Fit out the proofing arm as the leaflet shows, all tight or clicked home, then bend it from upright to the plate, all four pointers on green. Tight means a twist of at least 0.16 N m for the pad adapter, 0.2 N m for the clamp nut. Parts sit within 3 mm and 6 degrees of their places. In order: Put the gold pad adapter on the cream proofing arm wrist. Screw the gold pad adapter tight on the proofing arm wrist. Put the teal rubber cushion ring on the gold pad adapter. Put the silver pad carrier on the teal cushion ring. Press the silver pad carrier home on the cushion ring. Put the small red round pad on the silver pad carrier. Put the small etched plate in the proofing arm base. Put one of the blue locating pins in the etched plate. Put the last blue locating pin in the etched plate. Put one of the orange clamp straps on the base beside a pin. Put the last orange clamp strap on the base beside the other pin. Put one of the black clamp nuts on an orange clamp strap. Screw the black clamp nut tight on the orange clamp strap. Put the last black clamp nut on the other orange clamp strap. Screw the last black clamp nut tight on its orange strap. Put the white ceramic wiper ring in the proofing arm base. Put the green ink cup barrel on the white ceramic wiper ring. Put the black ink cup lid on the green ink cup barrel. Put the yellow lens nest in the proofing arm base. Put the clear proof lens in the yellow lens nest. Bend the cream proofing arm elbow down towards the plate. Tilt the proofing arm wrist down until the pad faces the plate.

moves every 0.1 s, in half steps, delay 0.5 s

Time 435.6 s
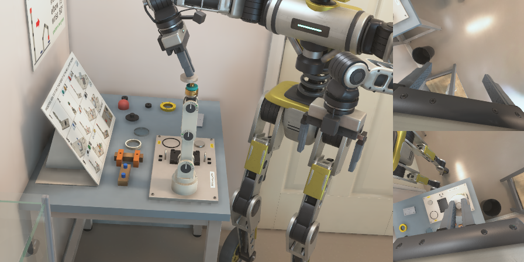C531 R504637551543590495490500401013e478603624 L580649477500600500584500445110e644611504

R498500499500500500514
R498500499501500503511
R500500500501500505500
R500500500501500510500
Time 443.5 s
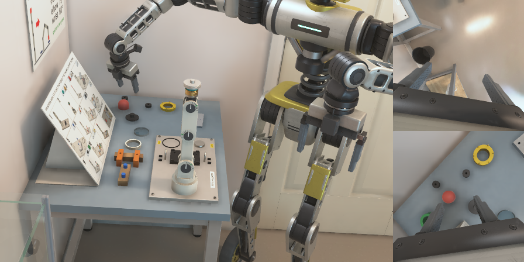C531 R445712673518592535587502450064e485616677 L580649477500600500584500445110e644611504

hold
hold
R498508499
R498520499
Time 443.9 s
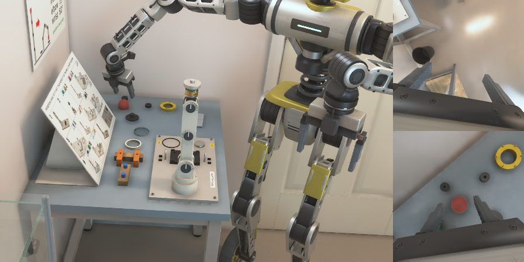C531 R442721680518591537590500456064e482620670 L580649477500600500584500445110e644611504

R498536499
R497546498
R498538499
R498526499
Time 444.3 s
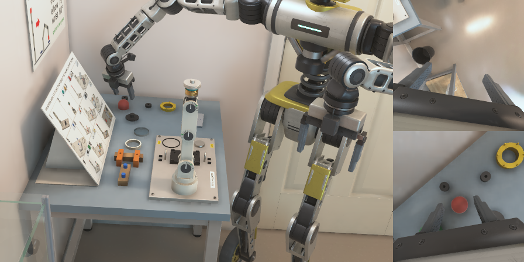C531 R442722680518591537590500456064e482621669 L580649477500600500584500445110e644611504

R500512500
hold
hold
hold
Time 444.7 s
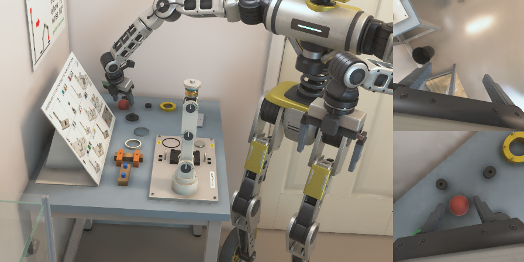C531 R441730679518591537590500456064e481628662 L580649477500600500584500445110e644611504

R498500499498500499466
hold
R500500500
hold
R502498501
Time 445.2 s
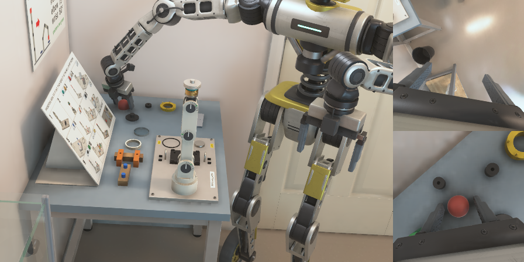C531 R441732679518591537590500456064e481629662 L580649477500600500584500445110e644611504

R500488500
R500472500
R500446500
R503424495500502500500
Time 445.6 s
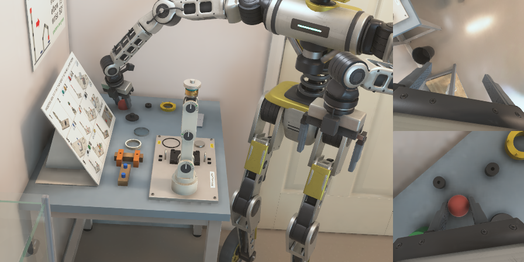C531 R441732679518591536590499456043e481629661 L580649477500600500584500445110e644611504

R510414475499508502500
R519414455498516503500
R527420437497522505500
R533426427497526505500
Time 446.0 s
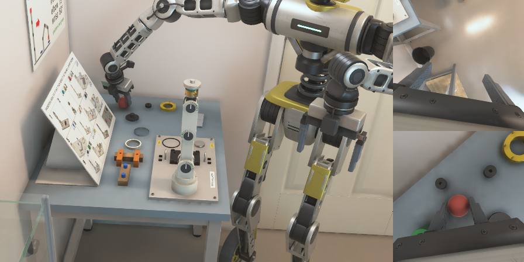C531 R441728679518591536590499456043e481627664 L580649477500600500584500445110e644611504

R535430423496528502500
R533430422496530502500
R533430422496530502500
R536430422496528502500
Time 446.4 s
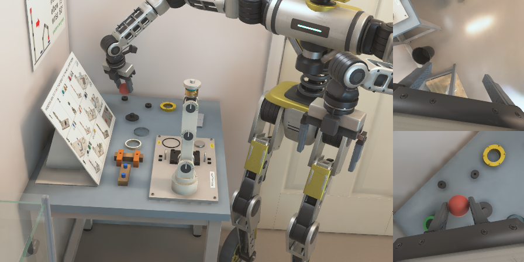C531 R444709672519592533586501449043e485616677 L580649477500600500584500445110e644611504

R535432423496528502500
R533432422496528502500
R533430422496528500500
R533430422496528500500
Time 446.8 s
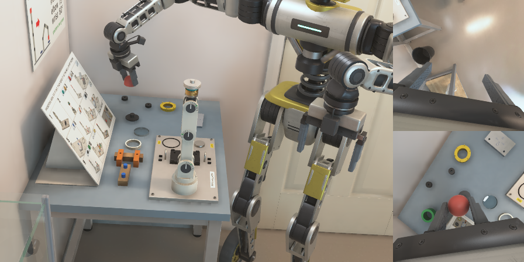C531 R451694656521594527573503432043e490614684 L580649477500600500584500445110e644611504

R533432422497528501500
R533432422498528499500
R533430422497530498500
R533430422497530498500
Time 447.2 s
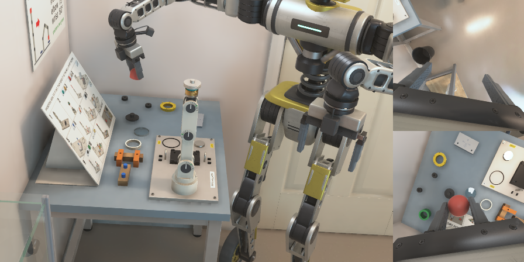C531 R459677637524595518555502416043e489613683 L580649477500600500584500445110e644611504

R532430424498528499500
R532432424498528499500
R533432422498530496500
R534434421498530496500
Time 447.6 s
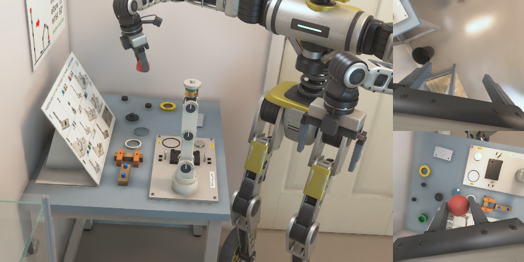C531 R466661620527596510536500407043e486612677 L580649477500600500584500445110e644611504

R536440417498530496500e484474444
R538446414499532495500e484476440
R540456407499534495500e487478435
R542470404500536493500
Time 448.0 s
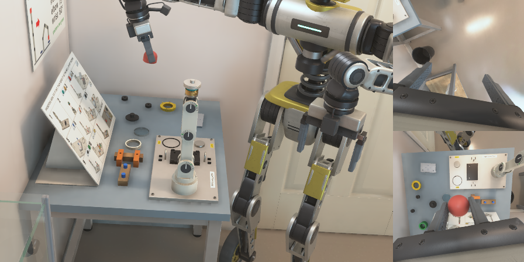C531 R473648605529596504517499402043e482611670 L580649477500600500584500445110e644611504

R542476404500536493500
R542484404498536492500
R539494409498532492500
R534500421500528493500
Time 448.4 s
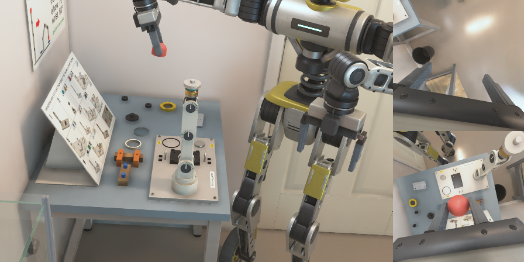C531 R482634584533594495491498400043e477605654 L580649477500600500584500445110e644611504

R523510449499520495500
R510518475499510497500
R501514494
hold
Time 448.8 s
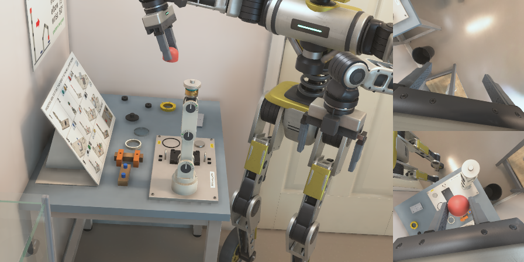C531 R491631563535592486465499406043e476602639 L580649477500600500584500445110e644611504

hold
hold
R506500497
R518500492498500499500
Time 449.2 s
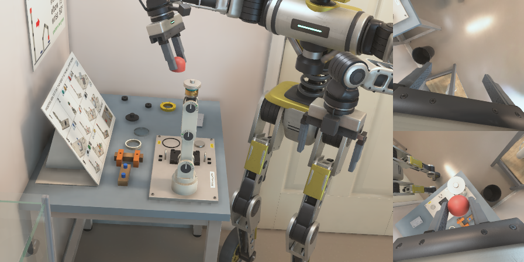C531 R494633555536591482456500410043e476603635 L580649477500600500584500445110e644611504

R535502483
R544504479499500497500
R542512480499500497500
R531520486
R517520494498500499500
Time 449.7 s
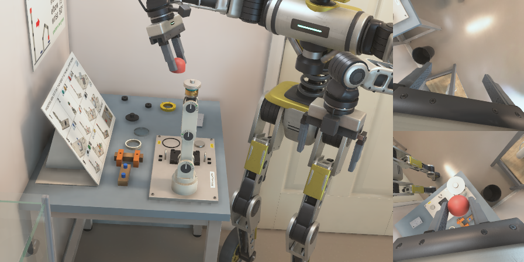C531 R494633555536591482456500410043e476603634 L580649477500600500584500445110e644611504

R505516499
hold
hold
hold
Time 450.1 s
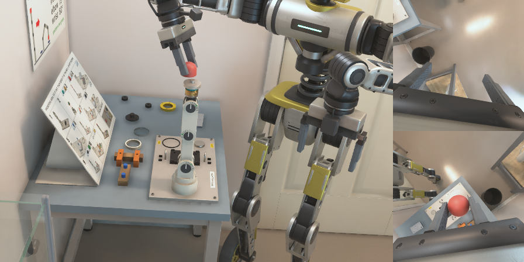C531 R502635551537591481456500410043e476603631 L580649477500600500584500445110e644611504

R500506500e500494504
R500510500
R501512498
R503514499
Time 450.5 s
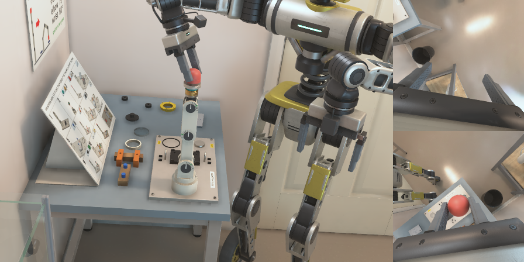C531 R505638550538591481456499410043e476605631 L580649477500600500584500445110e644611504

hold
R501512498
R501512498
hold
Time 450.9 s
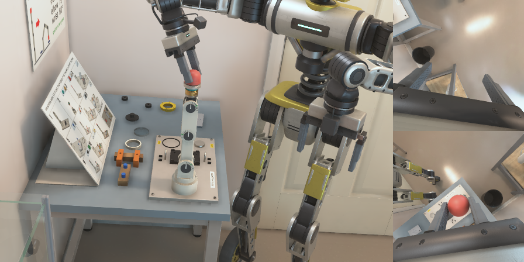C531 R505639550538591481456499410043e476604631 L580649477500600500584500445110e644611504

hold
R501508498
R500504500
R498500499
R498496499
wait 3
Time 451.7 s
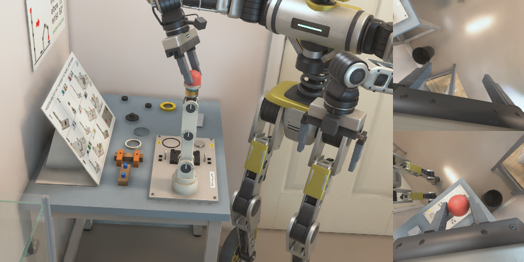C531 R505639550538590480456499410043e476604631 L580649477500600500584500445110e644611504

R498498499500500500515
hold
hold
R502502501
R502500501
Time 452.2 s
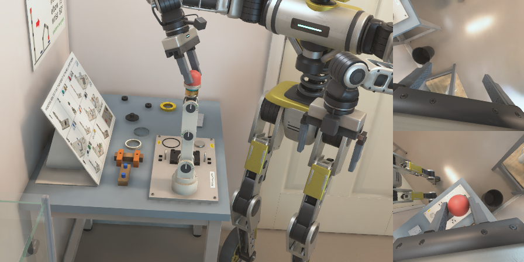C531 R505639550538591481456499410043e476604631 L580649477500600500584500445110e644611504

R500488500
R499472502
R497454512499496502500
R491446527500490504505
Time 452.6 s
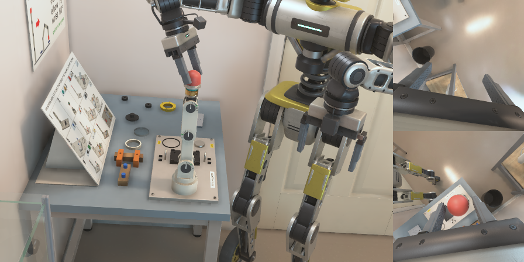C531 R504639550538590481456499410058e476604631 L580649477500600500584500445110e644611504

R483462553500478507500
R478488575501468510500
R474504584503464511500
R473510586503462511500
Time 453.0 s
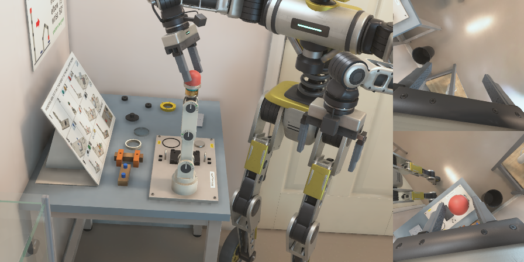C531 R504636550538591481456499410058e476603631 L580649477500600500584500445110e644611504

R475520583504462509500
R475534580505464507500
R476550578505464507500
R477564577504462505505
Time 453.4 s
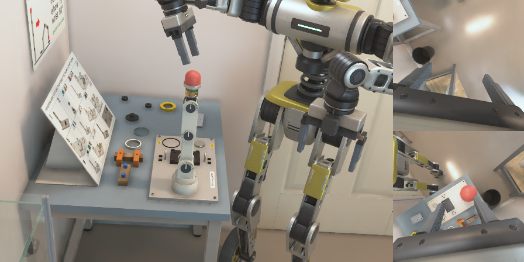C531 R501628561536592486471497404063e476601637 L580649477500600500584500445110e644611504

R478580570504464505500
R479590564505466503500
R484592560505466503500
R487592559505468503500
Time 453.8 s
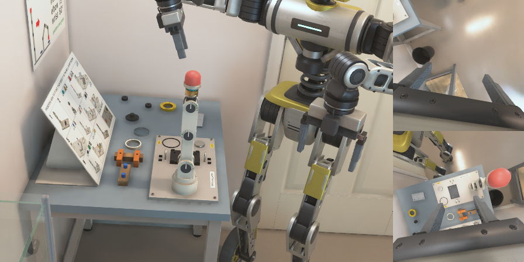C531 R495634581530595499502499400063e477606652 L580649477500600500584500445110e644611504

R494592561506466501500
R501590565506464501500
R509582568507464500500
R516574569508464498505
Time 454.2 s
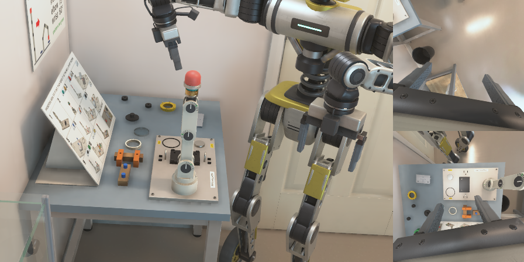C531 R491652597527596510528502404068e479611664 L580649477500600500584500445110e644611504

R522568570506464497500
R529562570506464497500
R533558570509464496500
R535558571510464494500
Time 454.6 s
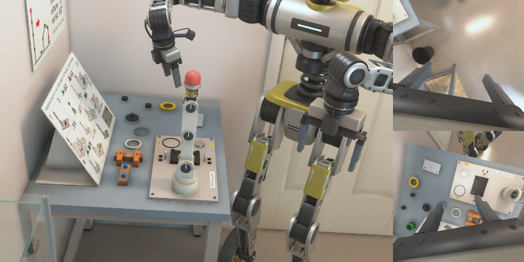C531 R490670609522596519549506413068e482613670 L580649477500600500584500445110e644611504

R535556571509464492500
R536556569509464492500
R534556568509464492500
R534554568510466490505
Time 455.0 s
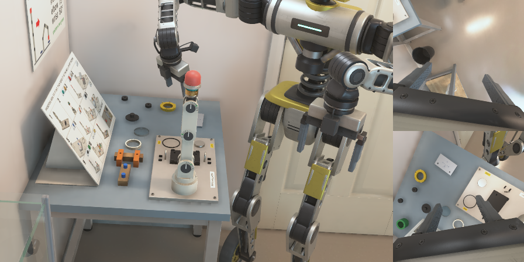C531 R495685624518594530571509431073e485614677 L580649477500600500584500445110e644611504

R536554569511466488500
R534556568511468488500
R531558562510472490500
R527558550509476492500e483530469
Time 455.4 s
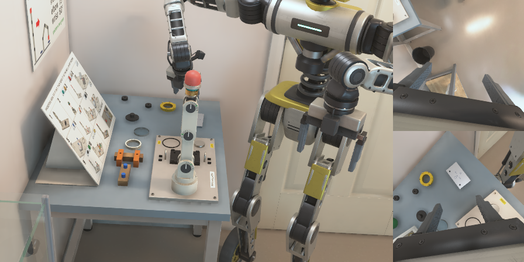C531 R504700641512590542590508457073e487614680 L580649477500600500584500445110e644611504

R515548530506486494500e486526469
R504534509501494498503e490516478
R502516504
R500504500500500500495
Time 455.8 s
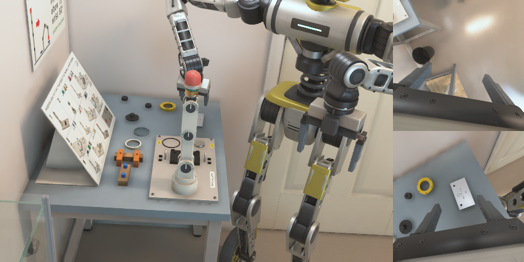C531 R510710655508586551598504479078e486617678 L580649477500600500584500445110e644611504

R498500499
hold
hold
hold
